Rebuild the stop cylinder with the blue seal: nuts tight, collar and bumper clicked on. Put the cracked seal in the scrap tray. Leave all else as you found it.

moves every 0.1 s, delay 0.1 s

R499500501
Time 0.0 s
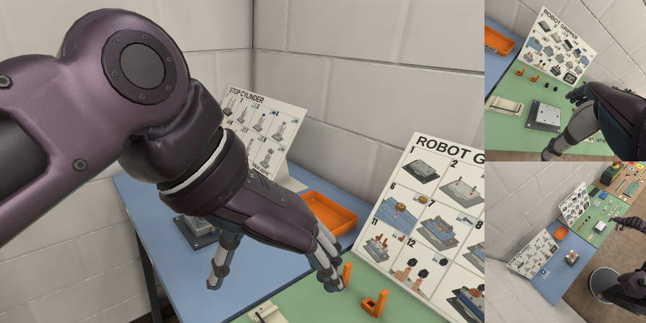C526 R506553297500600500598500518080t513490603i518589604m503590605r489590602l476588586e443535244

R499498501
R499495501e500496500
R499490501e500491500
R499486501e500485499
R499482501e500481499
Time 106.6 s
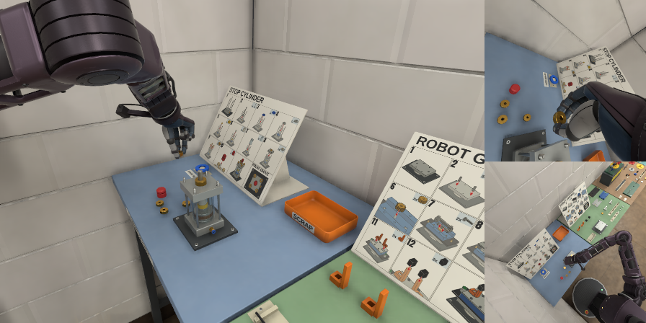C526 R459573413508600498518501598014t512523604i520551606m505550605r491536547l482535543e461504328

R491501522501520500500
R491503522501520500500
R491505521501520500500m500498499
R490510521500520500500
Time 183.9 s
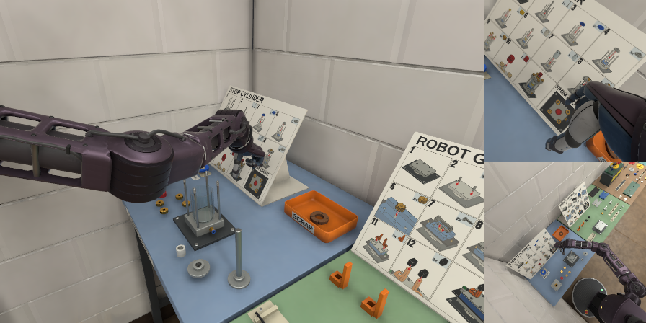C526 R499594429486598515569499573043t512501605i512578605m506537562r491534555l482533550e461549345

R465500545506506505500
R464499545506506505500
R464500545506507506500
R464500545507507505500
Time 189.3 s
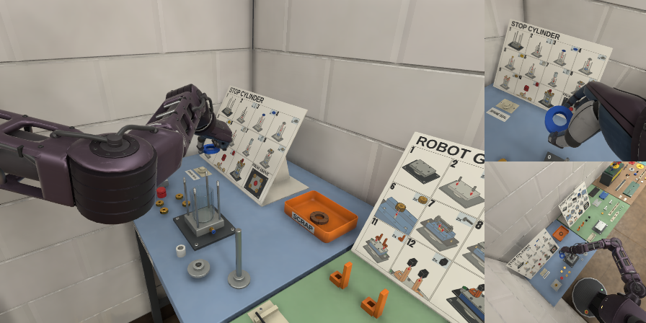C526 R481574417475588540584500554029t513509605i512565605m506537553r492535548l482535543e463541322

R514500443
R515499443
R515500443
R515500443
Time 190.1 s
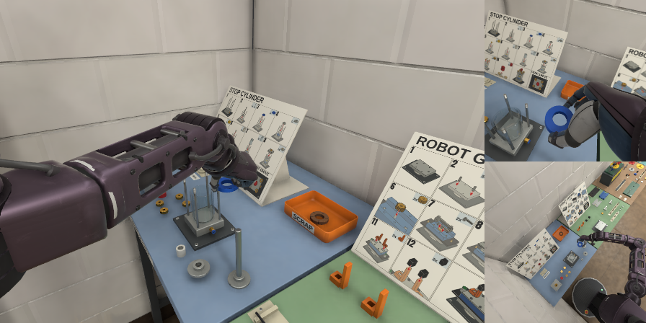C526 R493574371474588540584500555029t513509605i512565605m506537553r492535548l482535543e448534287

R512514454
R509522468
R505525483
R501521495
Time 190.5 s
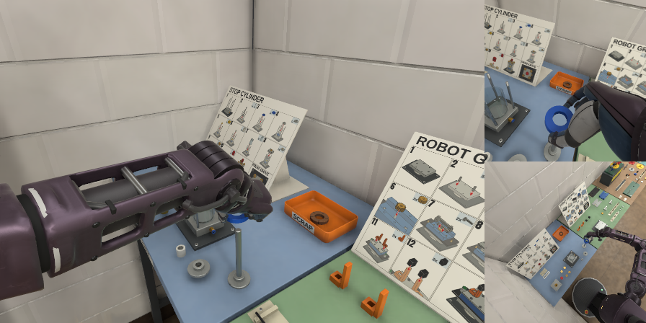C526 R498580355474588540584500555029t513509605i512565605m506537553r492535548l482535543e442532280

R499511500t500514498m500501500r500501499l500501499
hold
hold
R499509501
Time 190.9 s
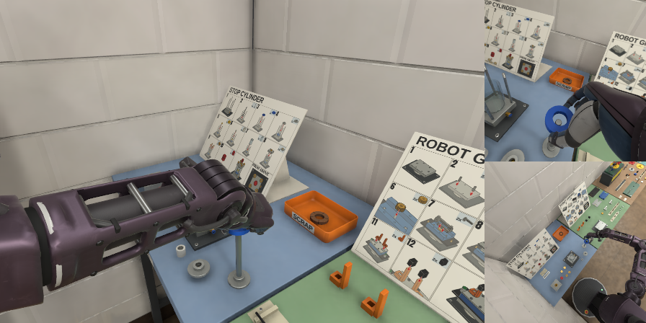C526 R499584354474588539584500555029t512509604i512565605m506538553r492535547l481536543e442533280

R500521501
R500533501e505508506
R499539501
R499543501
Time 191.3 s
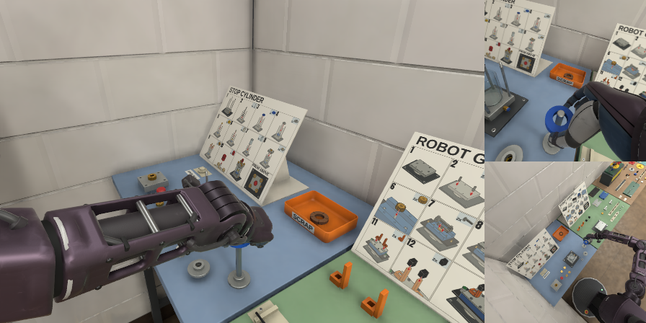C526 R499593354474588539584500555029t512509604i512565605m506538553r492535547l481536543e443535281

R499543501
R499537501
R499528501
R499515500
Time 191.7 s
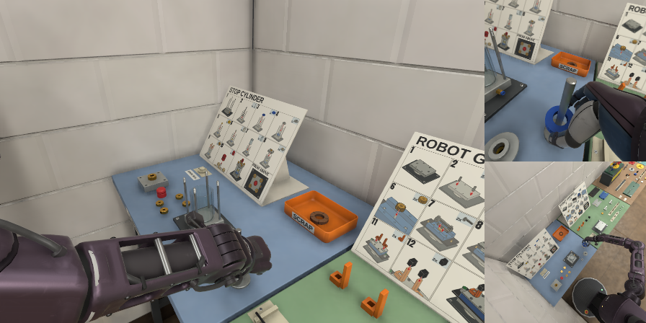C526 R499609354474588539584500555029t512509604i512565605m506538553r492535547l481536543e445542285

hold
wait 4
R500499501
hold
hold
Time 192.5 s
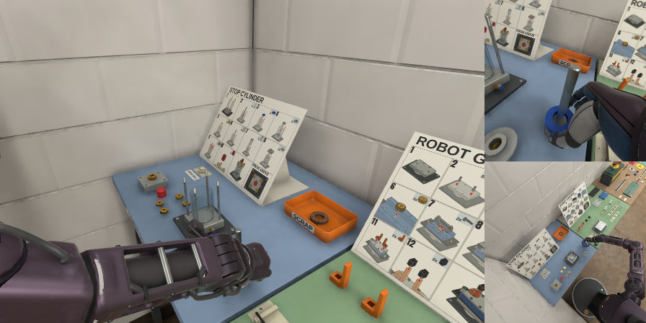C526 R499612354474588539584500555029t512509604i512565605m506538553r492535547l481536543e445544286

hold
R500501503496500507500
R501504504492500513500
R503505505489500516500
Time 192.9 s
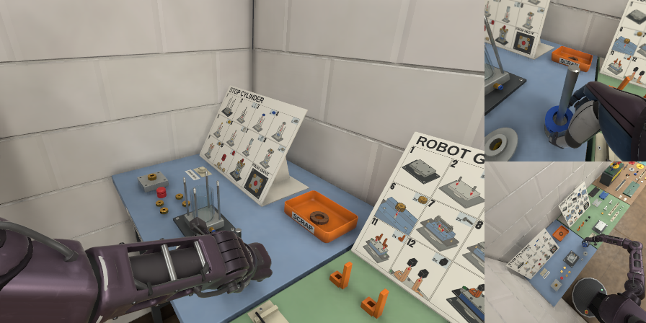C526 R499612354469588537584506555029t512509604i512565605m506538553r492535547l481536543e446544287

R503505504489500516500
R502504502492500511500
R500504501496500506500
R498502499
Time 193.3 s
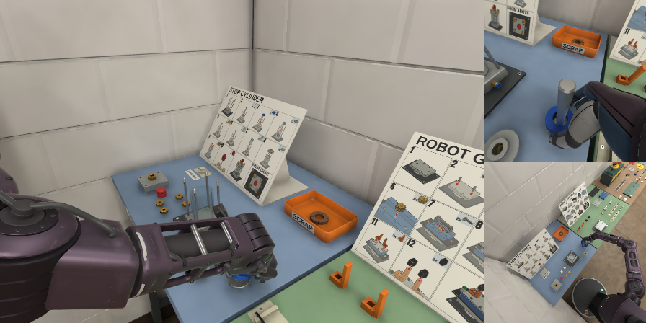C526 R500614355454585526580528552029t512509604i512565605m506538553r492535547l481536543e451546295

R497500499
R496500498501500497500
R495500499503500494500
R495500498506500489500
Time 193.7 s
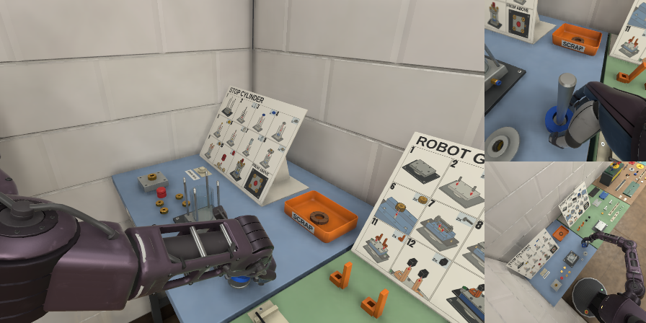C526 R499615355454585526581527553029t512509604i512565605m506538553r492535547l481536543e451546295

R496500498509500486500
R496502499510499485500t501513499r500501500
R497502500509500487500
R498503500505500492500
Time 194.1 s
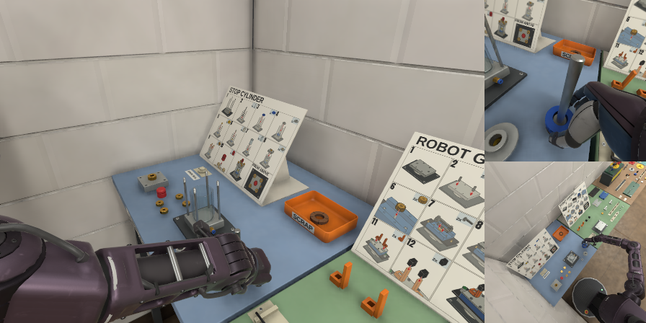C526 R498616354470588536583506555029t512509604i512565605m506538553r492536547l481536543e446546288

R499503500
R499503501
hold
R499501501
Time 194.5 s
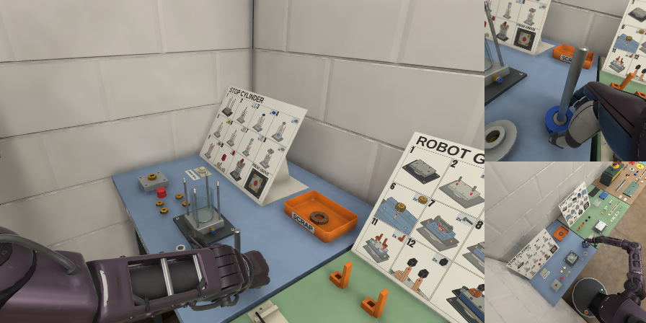C526 R498617354474588539584500555030t512509604i512565605m506538553r492536547l481536543e445547287

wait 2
Rt501510499i501490499
Rt500503500i500497500
Rt500499500i500501500
Rt500497500i500503500
Rt500495500i500505500
Rt500490500i500512500m500499504r500499504l500499503
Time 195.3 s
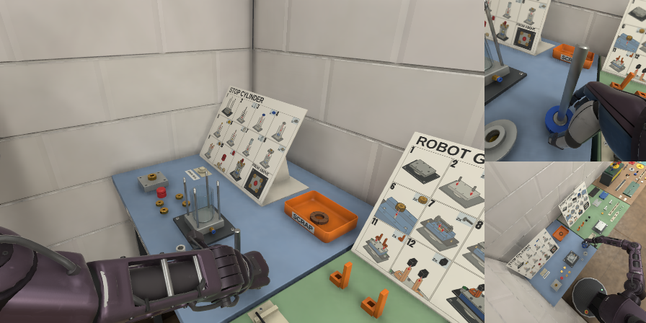C526 R498617354474588539584500555032t512507604i512567605m506538553r492536547l481536543e445547287

Rt500494500i500510500m500500505r500499503l501498504
Ri500506500m500500505r500498506l500499503
Rt501501500m500500505r500500503l501499504
Rr500501503l500500502
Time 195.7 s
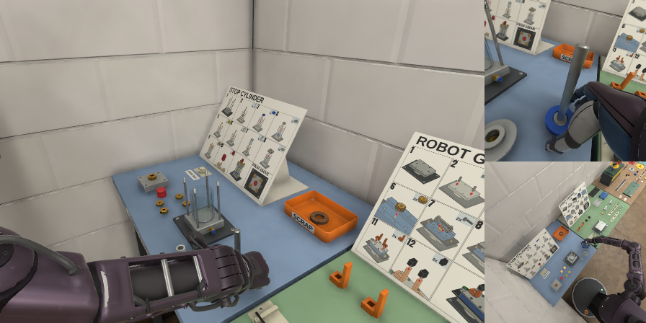C526 R498617354474588539584500555045t512500604i512578605m506538557r492535551l482534546e445547287

Rm500499503r500500502
Rl500500501
R499498501
R499489501m500500501r500500501
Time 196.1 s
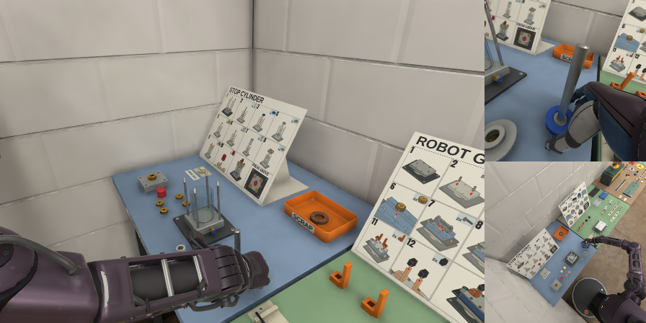C526 R498617354474588539584500555043t513501604i512578605m506537562r492534554l482534548e445547287

R499480498r500500501l500500501e500485494
R501477485
R499481472r500499501
R484489466l501499501
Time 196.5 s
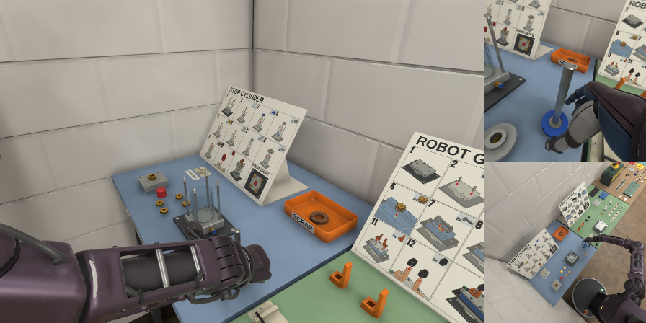C526 R499610350474588539584500555043t513501604i512578605m506537562r492534555l482534549e444543285

R467495471
R459499492
R460500514
R469500535
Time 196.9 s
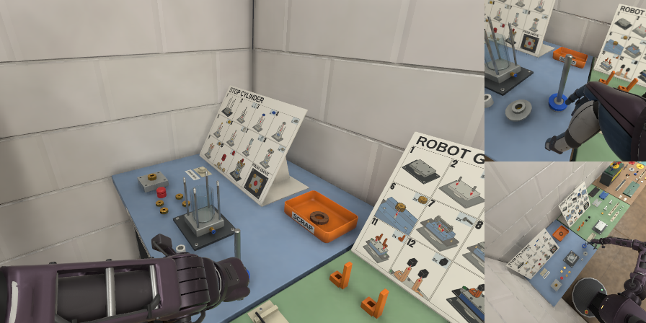C526 R487609342474588539584500555043t513501604i512578605m506537562r492534556l482533550e437535276

R477499544
R484499541
R488499530
R493499517
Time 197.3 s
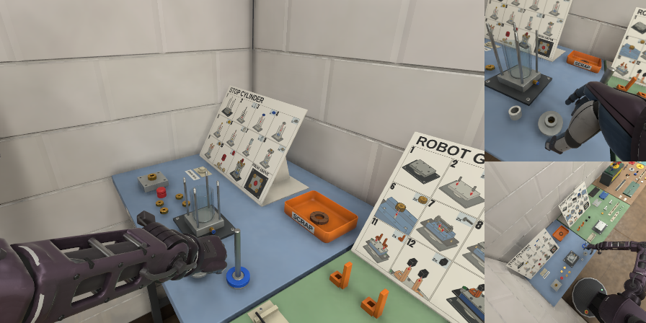C526 R478609357474588539583500555043t513501604i512578605m506537562r492534556l483533550e438537277

hold
hold
hold
hold
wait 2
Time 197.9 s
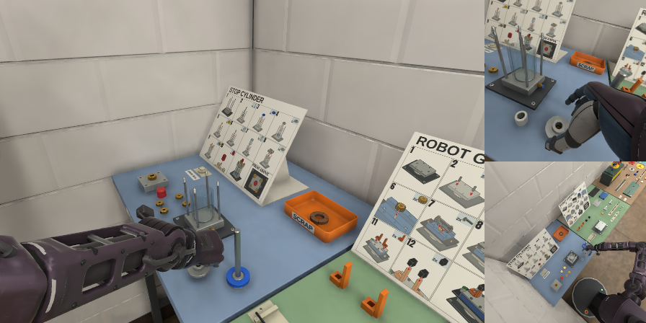C526 R477608359474588539584500555043t513501604i512578605m506537562r492534556l483533550e439538279

R499501501
hold
R499500501
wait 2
R499507500
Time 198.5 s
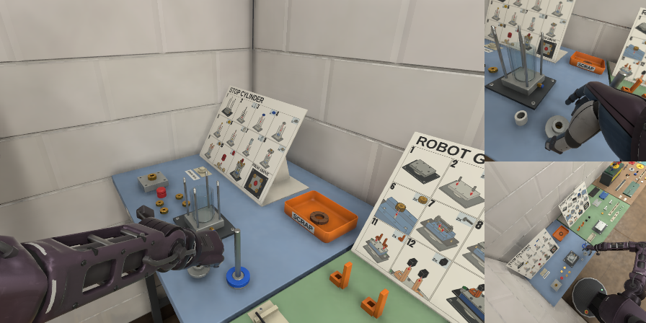C526 R477609359474588539584500555043t513501604i512578605m506537562r492534556l483533550e439538279

R499515500
R499519500
R499517501
R499510501501500499500
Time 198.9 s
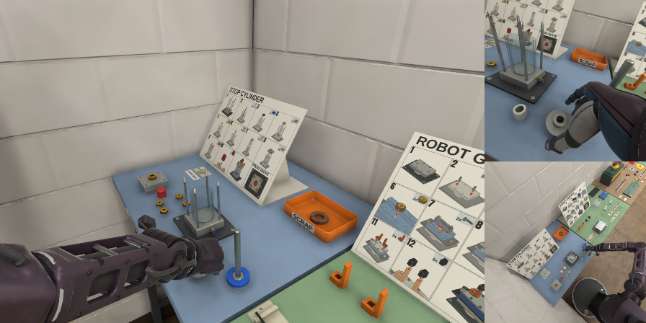C526 R477614359474588539584501555043t513501604i512578605m506537562r492534556l483533550e440540280

R499504501
hold
hold
Rt500505500i501496500
hold
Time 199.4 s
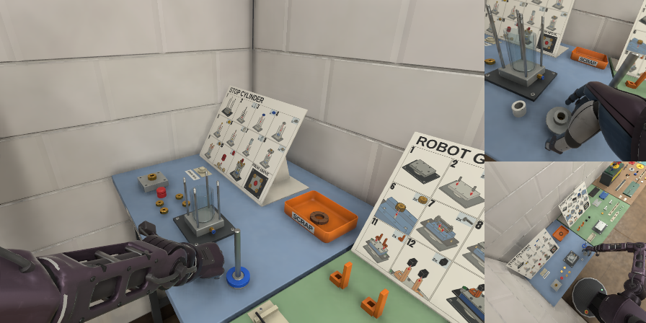C526 R477616359474588540584499555043t513501604i512578605m506537562r492534556l483533550e440542280

Ri500496500
Rt500504500i500495500
Rt500504500i500495500
Ri500495500
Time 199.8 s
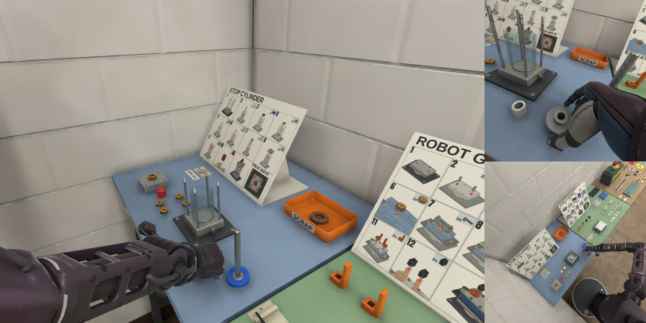C526 R477616359474588540584499555035t513507604i513572605m506537562r492534556l483533550e440542280

Rt500503500i500495500
Rt500504500i500495500
Rt500504500i500495500
Rt500501500i500499500
Rt500505500i500494500m500500499r500500499l500500499
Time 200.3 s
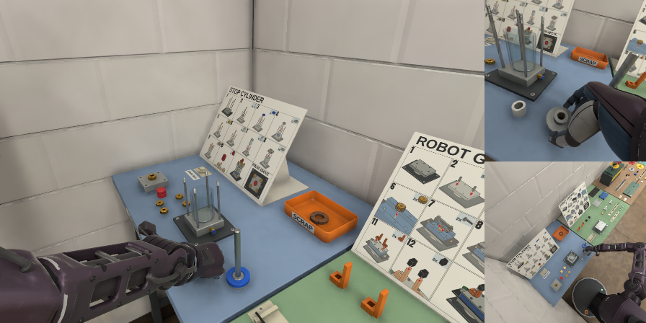C526 R477616359474588540584499555029t513510605i513567606m506537562r492533556l482533550e440542280

Rt500510499i501490499m500500497r500500497l500500498
R499499501t500513499i501488498
R499495501m500500497l501500498
R499491501t501514498i501487498m500500497r500500498l501500498
R499492501r500500498
Rm500500497r500500498l500500498
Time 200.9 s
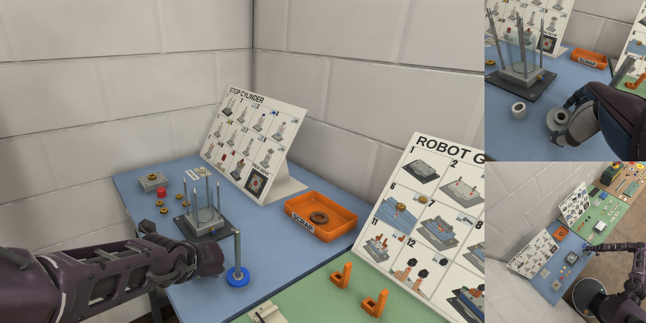C526 R477614359474588540584499555027t512511605i513565605m506537558r492533553l483533548e440541280

hold
Rm500500497r500500498l500500498
hold
R499493501
R499482501m500501498r500501498l500501499
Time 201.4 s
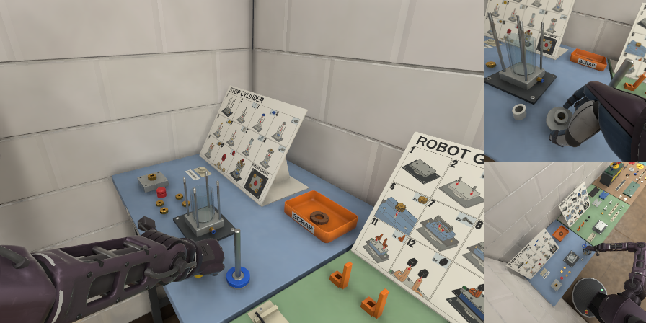C526 R477613359474588540584499555027t512511604i512566605m506537554r492533550l483533545e440541280

R499467501
R498453502
R499445502
R500442502r499501499l500501499
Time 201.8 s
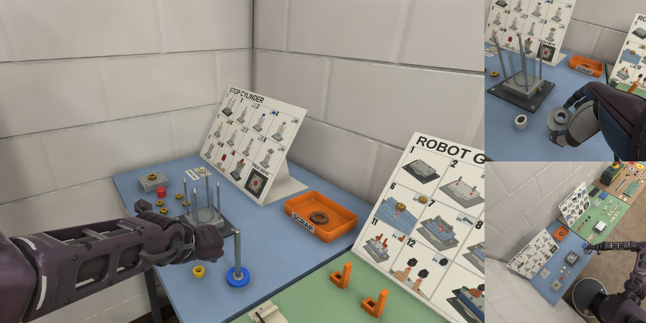C526 R477602359475588540584499555027t512511604i512566605m506538553r492534548l482534544e438535277

R509446499
R523456495
R539472491
R548490490
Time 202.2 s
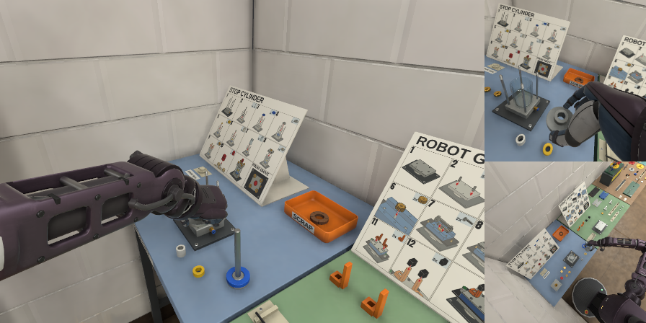C526 R481581358475588540584499555027t512512604i512566605m506538552r491535547l482535543e436529274

R542506491
R527517495
R511518498499500500500
R502511499
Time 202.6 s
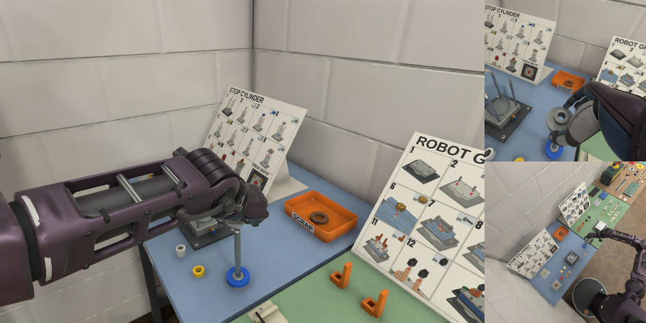C526 R497581355474588540583500555027t512512604i512566605m506538552r491535547l482535543e441533279

hold
hold
hold
R499500501
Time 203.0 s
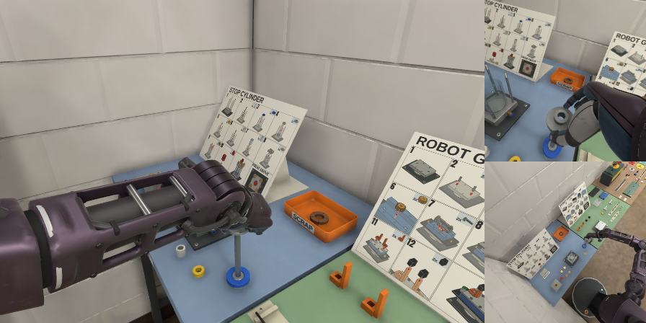C526 R498584354474588539583500555027t512512604i512566605m506538552r491535547l482535543e442534280

R499501500
R498503500
R499505500
R499506501
R499506501
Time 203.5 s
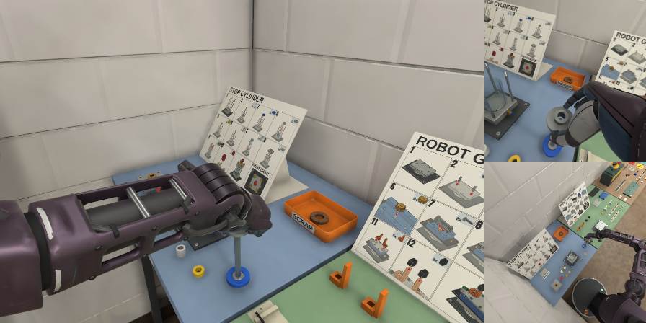C526 R498585354474588539583500555027t512512604i512566605m506538552r491535547l482535543e441534280

R499504501
hold
hold
hold
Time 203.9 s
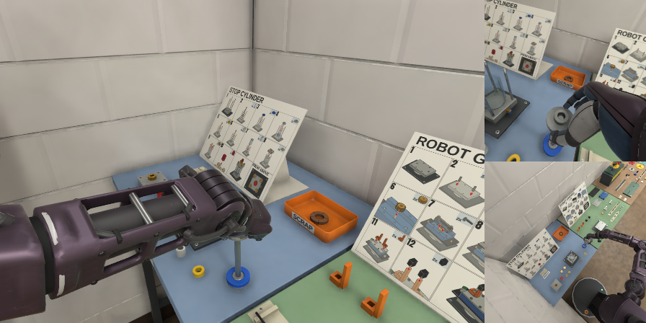C526 R498587354474588539583500555027t513511604i512566605m506538552r491535547l482535543e442535280

R499509501
R499521501
R499536501e504509506
R500545501
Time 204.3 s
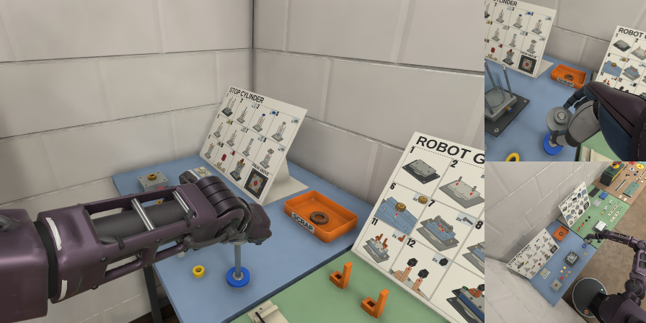C526 R498591354474588539583500555027t513511604i512566605m506538552r491535547l482535543e442536281

R500547501
R499544501
R499533501
R499522500
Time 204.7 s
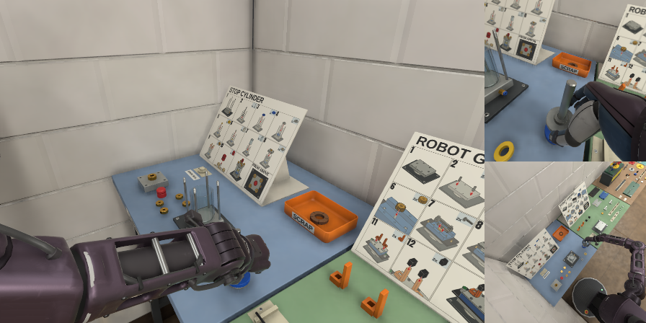C526 R498609354474588539583500555027t513511604i512566605m506538552r491535547l482535543e444543285

R499510500
hold
hold
Rt501510499i501490499r500501500
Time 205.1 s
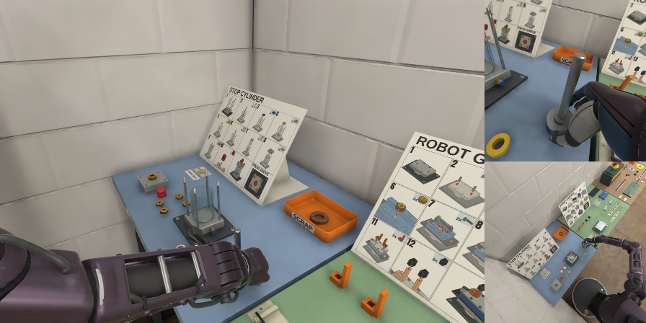C526 R498615354474588539583500555027t513511604i512566605m506538552r491535547l482535543e444546286

Rt500503500i500496500
Rt500499500i500501500r500499500
Rt500497500i500503500r500499500
Rt500495500i500505500
Rt500492500i500509500m500499504r500500503l500499501
Rt500495500i500506500m500498506r500499503l500498505
Rm500499506r500501504l500499504
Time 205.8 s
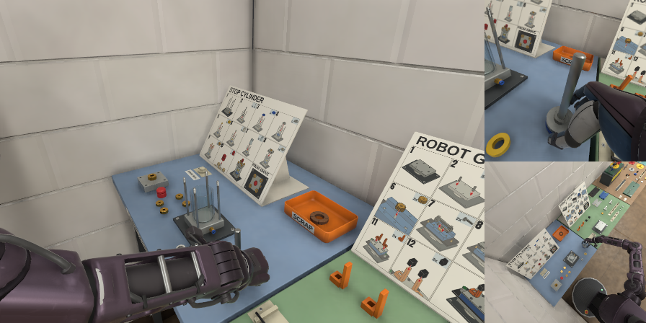C526 R498615354474588539583500555036t512506605i512572606m506538553r492534548l482535543e444546286

Rm500500505r500500505
Rm500501504l500500501
Rr500499503l500500501
Rl500500501
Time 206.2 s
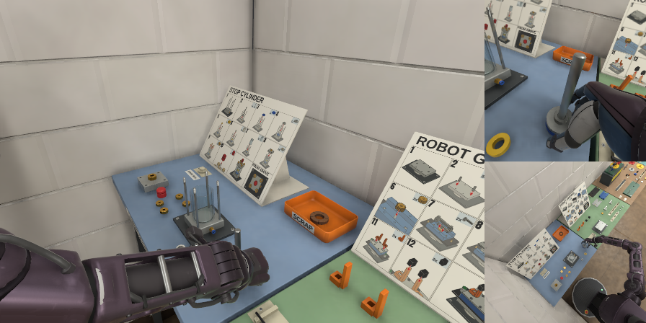C526 R498615354474588539583500555039t513503604i512575606m506537560r492534554l482533547e444546286

R500498500r500500501l500500501
R501489498m499500501l500500501
R501479492
R493481478l501500501
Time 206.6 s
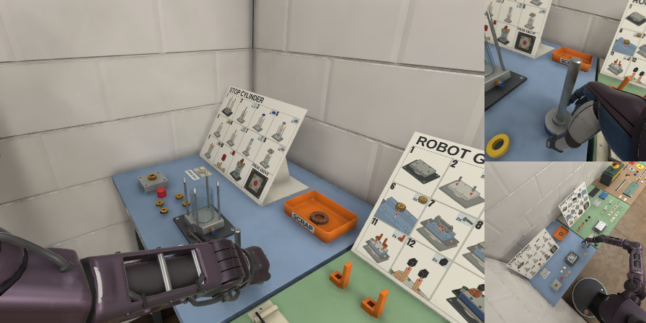C526 R498612353474588539583500555040t513503604i512575606m505537562r492534555l481533549e444546286

R481491466
R466499471
R457501490l500500501
R461502515
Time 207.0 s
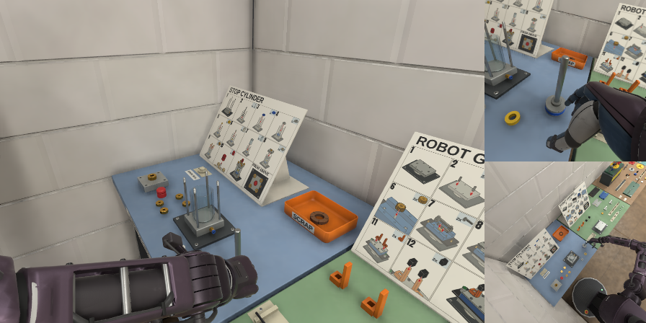C526 R490609342474588539583500555040t513503604i512575606m505537562r492534555l482533549e438538278

R472503535
R481503542
R485503538
R489501526e508506508
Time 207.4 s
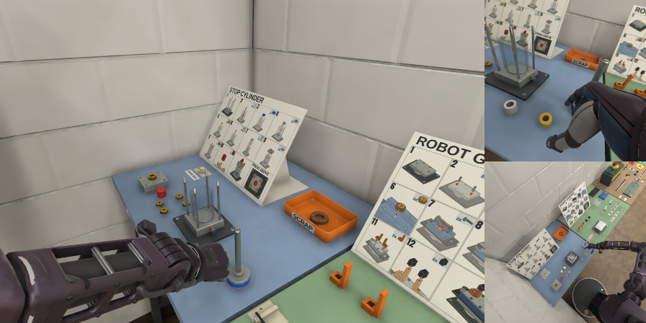C526 R479610354474588539583500555040t513503604i512575606m505537562r492534555l482533550e438537277

R493500513
hold
hold
hold
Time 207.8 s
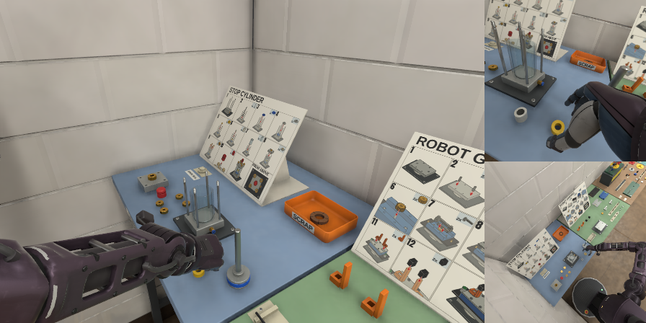C526 R477610359474588539583500555040t513503604i512575606m505537562r492534555l482533550e440539279

R500508501t500506500i500496500
R500515501499501499500t500512500i500490500
R499519502i500490500
R499517501t500502500i500499500
R499511501500500500500t501506499i501493499m501500498r500500498l500500499
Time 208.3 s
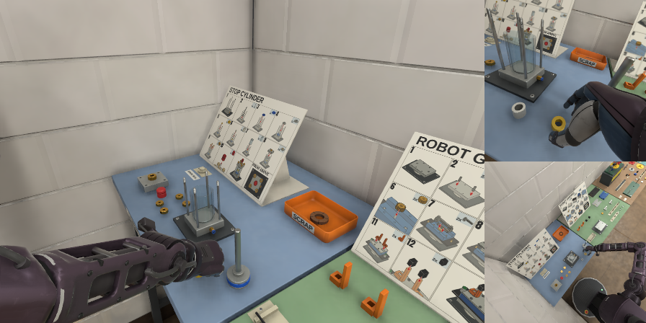C526 R477615359475589539584500555027t513513605i512567606m505537562r492534555l482533550e440541280

Rt500498500i500497500m501500500r500499500l500499500
Rt500504500i501492499m500500499r500500499l500500499
Rt500509499i501490498m500500498r500501498l501500498
Rt500512498i501488497r500500497
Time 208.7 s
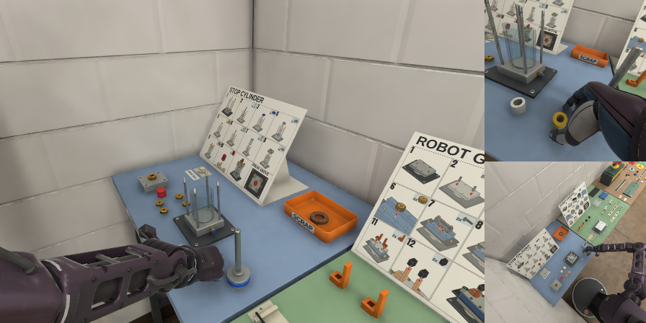C526 R477618359475589539584500555023t514514604i513563605m506537562r492533555l482533550e441543281

Rt500512498i501490498m500500497r500500498l501500498
Rt499508499i500492499m500500497r500500498l500500498
Rt499503500i500496500r500500498
Ri500497500m500500497r500500498l500500498
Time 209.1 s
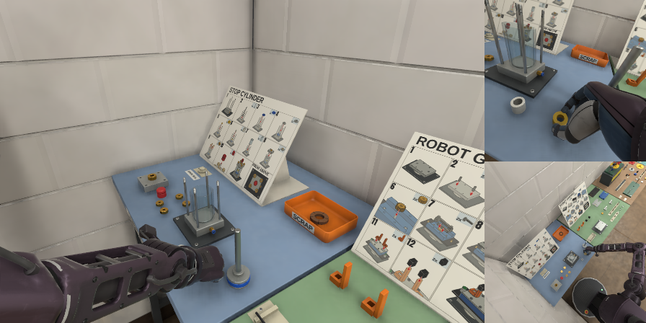C526 R477618359475589539584500555011t514522604i514554604m505537558r492534552l482533547e441543281

R499495501t499504499i500496499r500500498
R499486501t500505499i501495499m500500498r500500498l500501498
R499471501t500504499i501496499m500500498r500501498
R499458501t500501500i500499500
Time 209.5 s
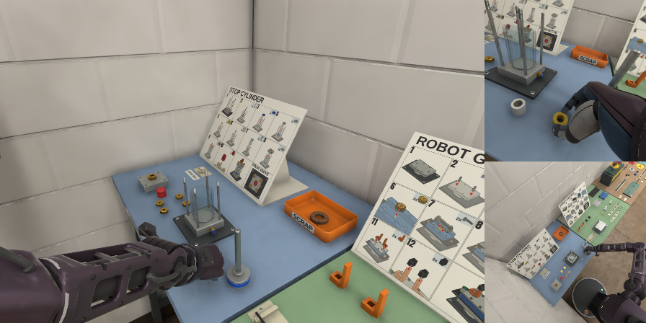C526 R477616359475589539584500555011t513522604i513554604m505537555r492534549l482533545e440542280

R499449501i500498500m500501500r500501500
R499446502t500503499i500497499m500500501
R500446501t501505499i501495499r499501500
R503447501t501506499i501494499m500500499r499501499l500501499
